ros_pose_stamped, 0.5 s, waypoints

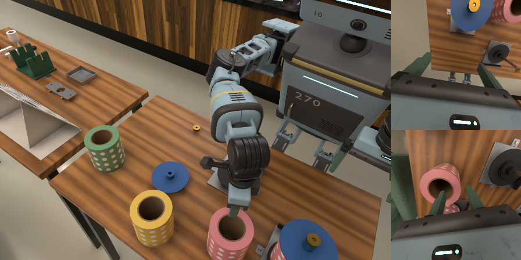R 615 -43 174, 1 -1 -100, -87 -50 0, 49. L 468 174 317, 0 0 -100, 0 -100 0, 110. Base. Camera 948 73 793, -56 -42 -72, -62 78 3
right_pose: {position: {x: 0.6155, y: -0.0429, z: 0.1737}, orientation: {x: 0.866, y: -0.501, z: 0.005, w: 0.000}}
right_gripper: {position: 0.0486}
left_pose: {position: {x: 0.4676, y: 0.1736, z: 0.3166}, orientation: {x: -1.000, y: 0.000, z: 0.000, w: 0.000}}
left_gripper: {position: 0.1100}
base: {forward: 0.0000, left: 0.0000, turn_left: 0.000}

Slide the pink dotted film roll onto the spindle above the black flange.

right_pose: {position: {x: 0.6147, y: -0.0405, z: 0.1500}, orientation: {x: 0.866, y: -0.501, z: 0.003, w: -0.002}}
left_pose: {position: {x: 0.4675, y: 0.1736, z: 0.3165}, orientation: {x: -1.000, y: 0.000, z: 0.000, w: 0.000}}
